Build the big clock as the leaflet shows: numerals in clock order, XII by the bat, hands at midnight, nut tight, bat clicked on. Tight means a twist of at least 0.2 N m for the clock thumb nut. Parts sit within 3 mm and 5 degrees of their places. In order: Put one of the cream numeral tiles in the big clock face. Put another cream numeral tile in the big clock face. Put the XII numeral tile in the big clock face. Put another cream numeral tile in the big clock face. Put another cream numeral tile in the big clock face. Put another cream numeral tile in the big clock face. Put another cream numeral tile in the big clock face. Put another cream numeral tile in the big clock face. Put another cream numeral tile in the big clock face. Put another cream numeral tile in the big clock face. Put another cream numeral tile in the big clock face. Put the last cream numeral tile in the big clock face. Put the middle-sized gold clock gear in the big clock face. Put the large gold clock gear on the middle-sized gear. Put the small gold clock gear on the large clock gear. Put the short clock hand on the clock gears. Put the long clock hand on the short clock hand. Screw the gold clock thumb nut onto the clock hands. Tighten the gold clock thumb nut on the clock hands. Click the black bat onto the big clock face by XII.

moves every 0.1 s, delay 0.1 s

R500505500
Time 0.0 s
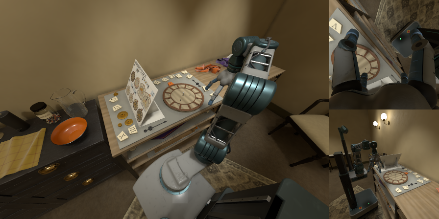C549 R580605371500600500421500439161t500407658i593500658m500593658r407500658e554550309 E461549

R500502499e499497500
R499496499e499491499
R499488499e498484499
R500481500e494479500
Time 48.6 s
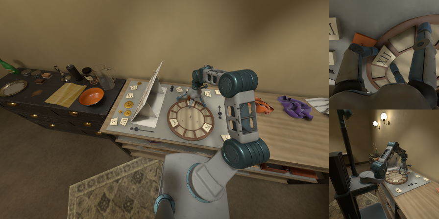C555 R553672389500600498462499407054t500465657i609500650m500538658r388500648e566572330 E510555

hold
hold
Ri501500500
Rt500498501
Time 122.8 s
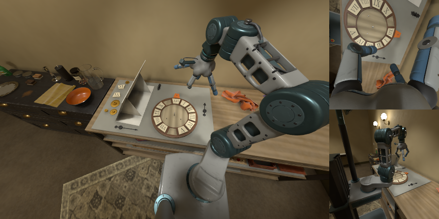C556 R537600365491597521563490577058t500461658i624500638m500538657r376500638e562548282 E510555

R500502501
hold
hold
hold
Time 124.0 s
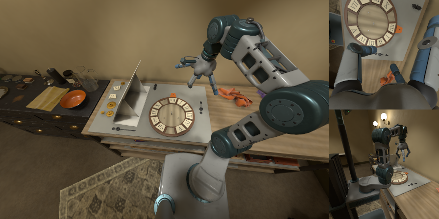C555 R539599366491597521565490575058t500461658i624500638m500538657r376500638e563548284 E510555

R500504500500499500500 B485501459
R501503500500498500500 B483501454
B480501450
R503502500 B479501446
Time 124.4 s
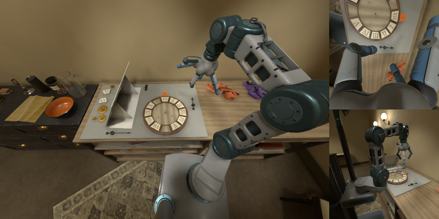C555 R542599367492597521565489576058t500461658i624500638m500538657r376500638e568548287 E510555

R504502501500500500500 B477501440
R504501501 B476501435
R500500499 B474502432
B472502429
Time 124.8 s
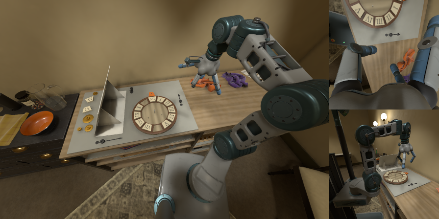C555 R544599368492597521565489576058t500461658i624500638m500538657r376500638e569548288 E510555

B471502427
B471502424
B470502421
B469503419
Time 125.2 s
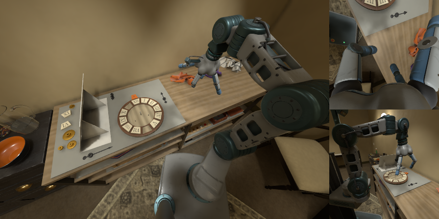C555 R544599368492597521565489576058t500461658i624500638m500538657r376500638e570548286 E510555

B468503417
B467503417
B467503417
B468503416
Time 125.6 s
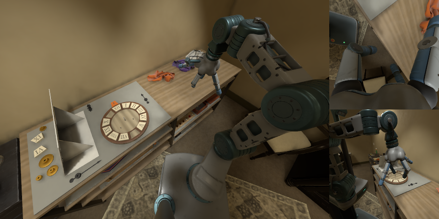C555 R544599368492597521565489576058t500461658i624500638m500538657r376500638e569548289 E510555

B468503416
B467503417
B467503418
B469503419
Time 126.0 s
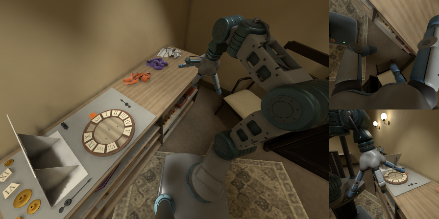C555 R544599368492597521565489576058t500461658i624500638m500538657r376500638e570548286 E510555

B470503420
B470503423
B471503426
B472502429
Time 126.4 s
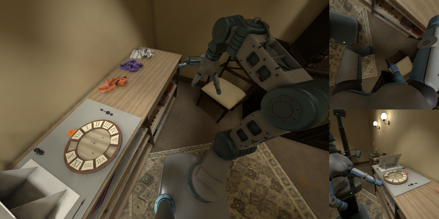C555 R544599368492597521565489576058t500461658i624500638m500538657r376500638e569548289 E510555

B473502432
B475502435
B476502437
B478502442
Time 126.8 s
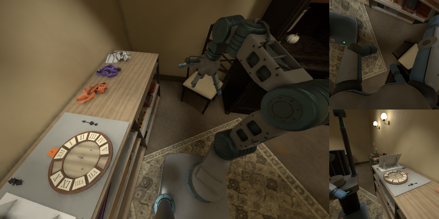C555 R544599368492597521565489576058t500461658i624500638m500538657r376500638e569548288 E510555

B480502447
B482502452
B483502457
R499501500 B485501462
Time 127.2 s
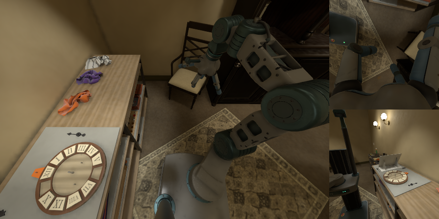C555 R544599368492597521565489576058t500461658i624500638m500538657r376500638e570548288 E510555

B487501468
B490501472
R499502500 B492501477
B494501483
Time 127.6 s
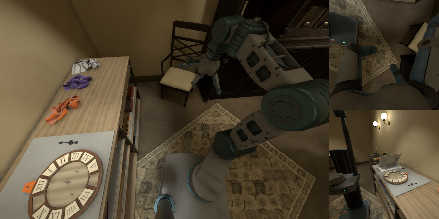C555 R544599368492597521565489576058t500461658i624500638m500538657r376500638e570548287 E510555

B496501489
hold
B497501501
B491501509
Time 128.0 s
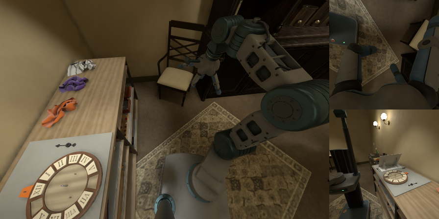C555 R544599368492597521565489576058t500461658i624500638m500538657r376500638e570548286 E510555

B482501520
R499500498 B474500533
R498501499 B467499546
B460498556
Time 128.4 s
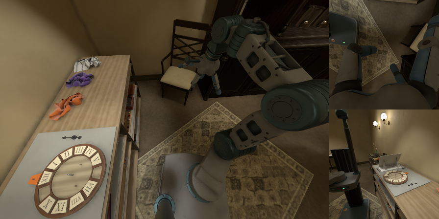C555 R544599368491597521565489576058t500461658i624500638m500538657r376500638e571548287 E510555

B453497563
R499500498 B447496568
R499500498501499500500 B442495573
B438495576
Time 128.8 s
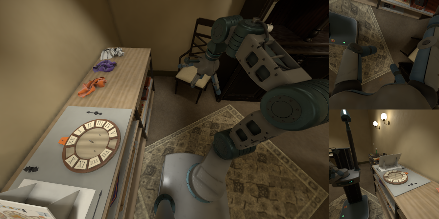C555 R543599368492597521564489576058t500461658i624500638m500538657r376500638e572548289 E510555

R500501499 B434494579
B431493581
B429493582
B429493579
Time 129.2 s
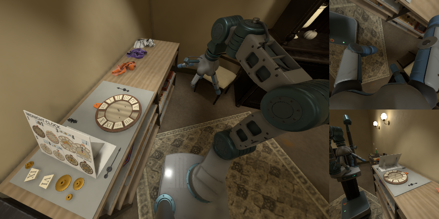C555 R543599368491597521564489576058t500461658i624500638m500538657r376500638e572548289 E510555

B429493578
B429493576
B431494573
B434494569
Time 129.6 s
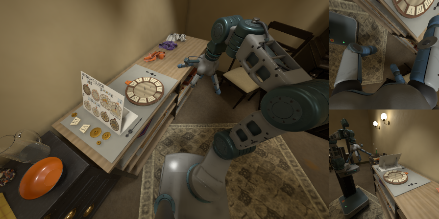C555 R543599368492597521564489576058t500461658i624500638m500538657r376500638e572548289 E510555

B437494566
B442495561
B447496554
R502502501 B453496548
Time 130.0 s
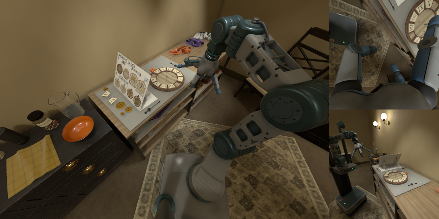C555 R543599368492597522564489576058t500461658i624500638m500538657r376500638e572548289 E510555

B459497542
B466497533
R501502501 B474498524
R501502501 B482498515
